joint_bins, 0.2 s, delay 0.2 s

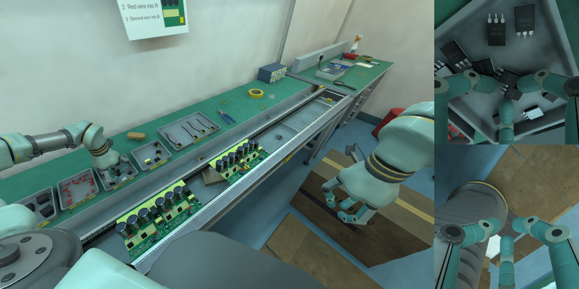R joints 110 44 -102 125 -109 99 -25, 416 -161 280, 1 0 -100, -26 -96 0, 17, tips 0 -17 146, 14 8 147, -14 8 147. L joints 63 87 -85 89 -114 78 -46, 363 620 74, 0 0 -100, 90 -43 0, 26, tips 0 22 133, 18 -10 133, -18 -10 132. Torso joints 356. Base. Head 22 42. Camera 127 54 671, 67 27 -69, 38 -93 1

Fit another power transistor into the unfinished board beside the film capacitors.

128 128 128 128 128 128 128 31 128 128 128 128 128 128 128 128 128 128 128 128 129 127 129 128 36 128 124 128 124 130 128 132 130 128 128 128 128 128 128 128
